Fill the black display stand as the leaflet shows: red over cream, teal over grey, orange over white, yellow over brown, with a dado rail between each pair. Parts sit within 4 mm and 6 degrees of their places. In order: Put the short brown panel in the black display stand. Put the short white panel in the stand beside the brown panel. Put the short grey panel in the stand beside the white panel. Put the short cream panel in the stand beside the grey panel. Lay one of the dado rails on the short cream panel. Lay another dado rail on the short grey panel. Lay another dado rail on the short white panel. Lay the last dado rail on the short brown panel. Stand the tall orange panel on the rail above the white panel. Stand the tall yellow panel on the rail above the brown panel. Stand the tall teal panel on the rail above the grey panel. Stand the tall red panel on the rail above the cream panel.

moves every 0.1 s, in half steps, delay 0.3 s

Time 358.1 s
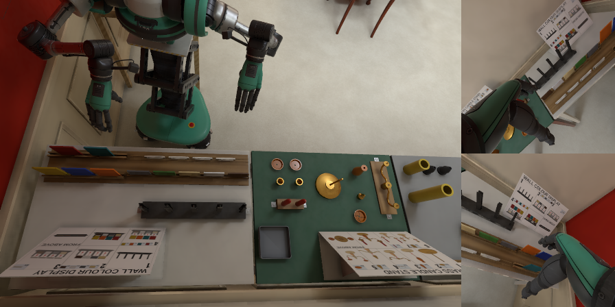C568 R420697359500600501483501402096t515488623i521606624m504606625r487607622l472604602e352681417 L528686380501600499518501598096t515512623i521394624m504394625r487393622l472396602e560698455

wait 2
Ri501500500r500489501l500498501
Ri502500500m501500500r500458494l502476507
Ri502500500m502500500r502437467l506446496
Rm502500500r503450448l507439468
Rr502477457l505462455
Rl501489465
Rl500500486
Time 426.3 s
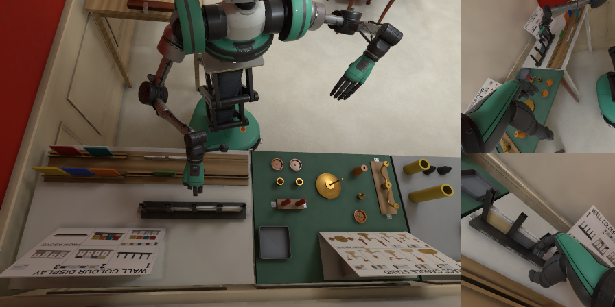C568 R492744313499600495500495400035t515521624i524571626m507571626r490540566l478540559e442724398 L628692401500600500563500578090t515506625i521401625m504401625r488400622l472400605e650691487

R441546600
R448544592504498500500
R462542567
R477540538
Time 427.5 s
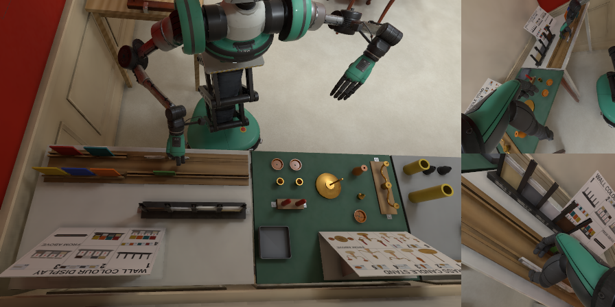C568 R473762346500600499502499400035t515521624i524571626m507571626r490540566l478540559e418718437 L629692402500600500563500578090t515506625i521401625m504401625r488400622l472400605e650691487

R500520500t500504500i500496500m500496500
Rt500504500i500495500m500496500
Rt500504500i500496500m500496500
Rt500505500i500496500m500496500
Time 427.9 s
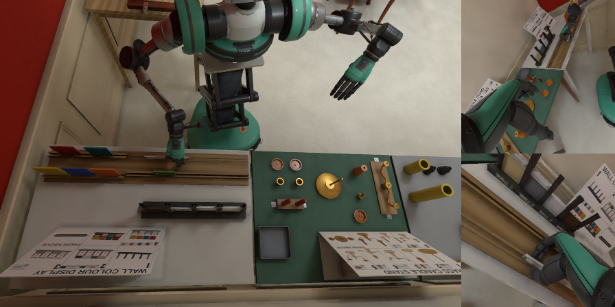C568 R472769346500600501502501400023t515527624i524565625m507564625r490540566l478540559e419720438 L628692401500600500563500578090t515506625i521401625m504401625r488400622l472400605e650691487

Rt500505500i499500500m500496500
Rt500503499i500499499m499499499
Rt501507498i499497499m499497499r500500499l501500499
Rr500500497l501500498
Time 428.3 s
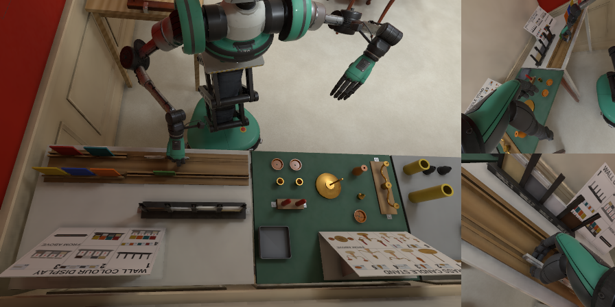C568 R472769346500600500502500400016t515530625i524561625m507561625r490540566l478540559e419720438 L629692402500600500563500578090t515506625i521401625m504401625r488400622l472400605e650691487

Rt501507498i500496499
Rm500497499r500500497l500500498
R499498502r500501498l500500498
R500478500m500496499
R500454494t500506498i499496499m500496498r500501498
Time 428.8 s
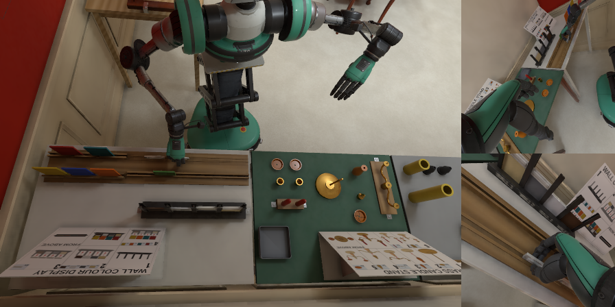C568 R472769346500600500502500400011t515534624i523559625m506560625r490540563l479540557e419720438 L629692402500600500563500578090t515506625i521401625m504401625r488400622l472400605e650691487

R505434463497502501500t501507498m500496498l500501498
R511428431t501509498i499496499m500496498r499501498
R515430405498500499500t501510497i499495498m500496498r499501498l500501498
R518434391496500499500t501511497m500495498
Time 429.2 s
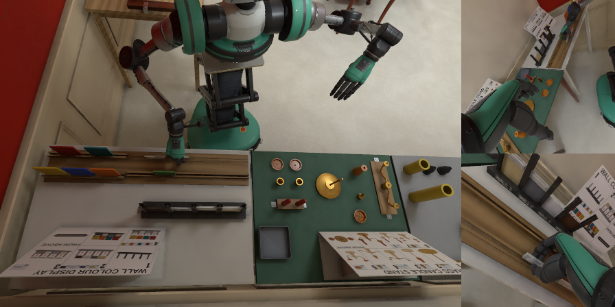C568 R472765346500600500502500400009t515534623i524558625m506559625r490541561l479540556e418719437 L628692401500600500563500578090t515506625i521401625m504401625r488400622l472400605e650691487

R518438385494500498500t501512496i499493498m499494498r500500498l500500499
R518438385494500500500t501513495l500500499
R518438385t501514495m499493497r500501498l500501498
R519438387494500500500
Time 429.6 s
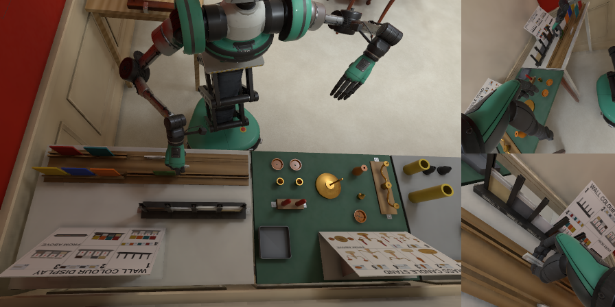C568 R475751328500600499501499400009t515534624i524558624m507558625r490542559l478541553e422720419 L629692401500600500563500578090t515506625i521401625m504401625r488400622l472400605e650691487

R518440391
R517448399494500498500
R513472426i498492498r500500499
R508498456496500500500
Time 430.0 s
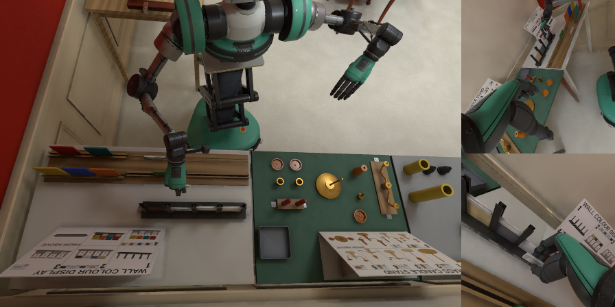C568 R479738304500600496501496400008t515535623i524558625m506558625r490543557l478542551e434718398 L629692402500600500563500578090t515506625i521401625m504401625r488400622l472400605e650691487

R503508482
hold
hold
hold
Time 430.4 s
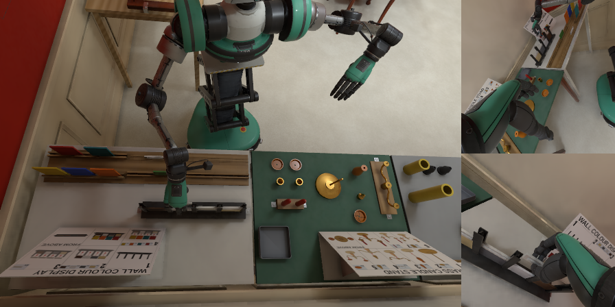C568 R481732288500600494501494400008t515535623i523558625m506558625r490543556l478542551e444713387 L629692401500600500563500578090t515506625i521401625m504401625r488400622l472400605e650691487

R500502500495500496500
R499506502493500495500
R499510502495500496500
R499512502
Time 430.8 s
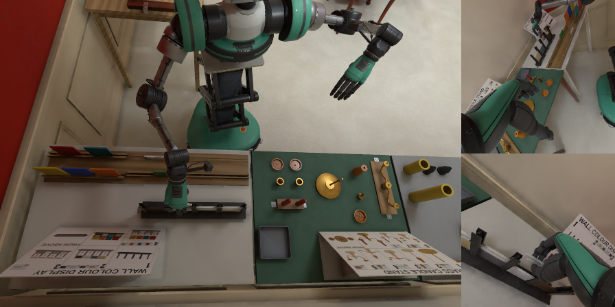C568 R482732288500600493501493400008t515535623i523558626m506558625r490543556l478542551e444714387 L629692402500600500563500578090t515506625i521401625m504401625r488400622l472400605e650691487

R500516500
R500518500
R500518500
R500516500
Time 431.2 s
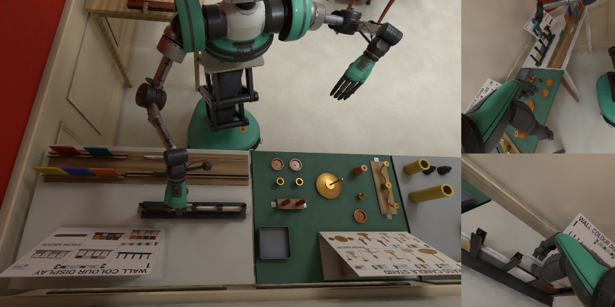C568 R482734288503599490501490401008t515535623i523558626m506558625r490543556l478542551e443715389 L628692402500600500563500578090t515506625i521401625m504401625r488400622l472400605e650691487

R500510500
hold
hold
hold
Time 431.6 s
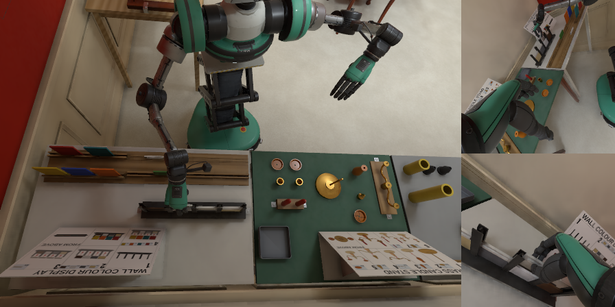C568 R482738288503599490501490401008t515535623i523558626m506558625r490543556l478542551e443716390 L629692401500600500563500578090t515506625i521401625m504401625r488400622l472400605e650691487

R499506502501498498500i499492496
R497514501500496496500
R498520499
R498524499
R500528500
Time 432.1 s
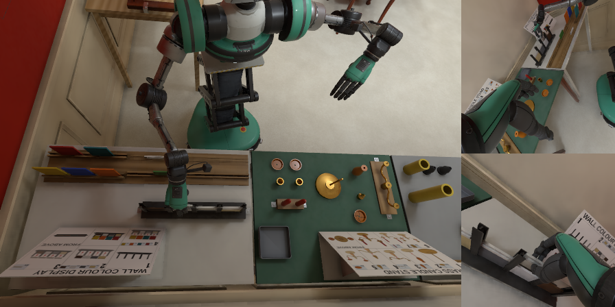C568 R482739288503599490502490401008t515535623i523558625m506558625r490543556l478542551e443717390 L629692401500600500563500578090t515506625i521401625m504401625r488400622l472400605e650691487

R500532500
R500532500
R500530500
R500524500
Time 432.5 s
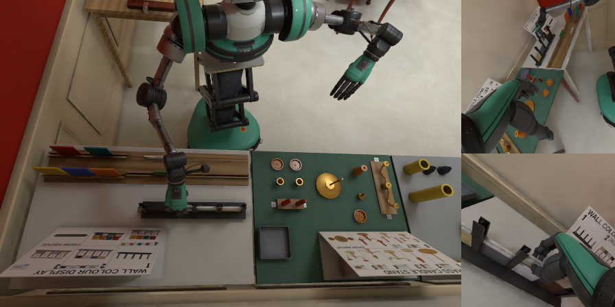C568 R481744288505599490503490401008t515535623i523558625m506558625r490543556l478542551e443718392 L629692402500600500563500578090t515506625i521401625m504401625r488400622l472400605e650691487

R500518500
R500512500501500498500
hold
R497502501
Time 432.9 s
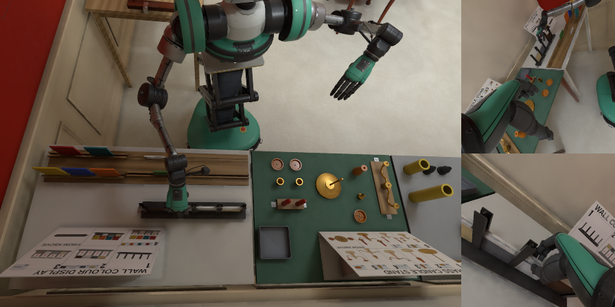C568 R482750288505599490503490401008t515535623i523558625m506558625r490543556l478542551e443720393 L629692402500600500563500578090t515506625i521401625m504401625r488400622l472400605e650691487

hold
Rt501511497i499494498m500495498
R498500499t500504499i500498499m500498499
R498498499t500499500i500501500m500501500
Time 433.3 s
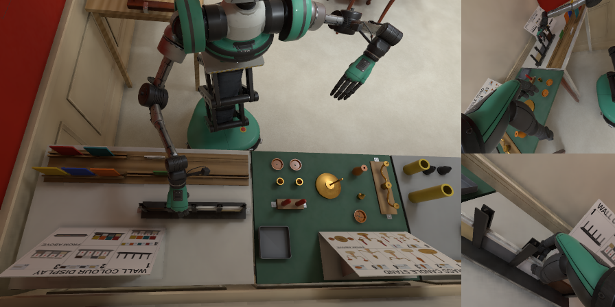C568 R482751288505599490503490401008t515535623i523558625m506558625r490543556l478542551e443720393 L629692402500600500563500578090t515506625i521401625m504401625r488400622l472400605e650691487

Rt500499500i500501500
Rt500498500i500502500m500502500
Rt500498500i500502500m500502500
Rt500494500i500506500m500507500r500499501l500499501
